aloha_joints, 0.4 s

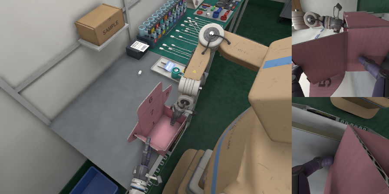R joints 103 5 -123 111 -55 -13 86, 355 -93 807, 20 8 -98, -28 96 2, 7, tips 0 -20 130, 0 4 129. L joints 31 60 -73 108 6 31 46, 354 121 909, 31 -95 2, 1 -1 -100, 109, tips 0 48 146, 0 -78 141. Torso joints 462. Base. Camera 179 316 1644, 37 -45 -81, -82 -56 -7
[0.534, 1.039, -1.274, 1.884, 0.105, 0.541, 0.798, 0.87, 0.000, 0.048, 0.146, 0.000, -0.078, 0.141, 1.794, 0.092, -2.140, 1.936, -0.956, -0.221, 1.500, 0.06, 0.000, -0.020, 0.130, 0.000, 0.004, 0.129, 0.462, 0.000, 0.000, 0.000]

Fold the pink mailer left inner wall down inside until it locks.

[0.907, 1.029, -1.341, 1.991, -0.361, 0.257, 0.927, 0.76, 0.000, 0.046, 0.146, 0.000, -0.066, 0.147, 1.780, 0.103, -2.150, 1.944, -0.936, -0.251, 1.483, 0.00, 0.000, -0.012, 0.127, 0.000, -0.001, 0.126, 0.461, 0.000, 0.000, 0.000]
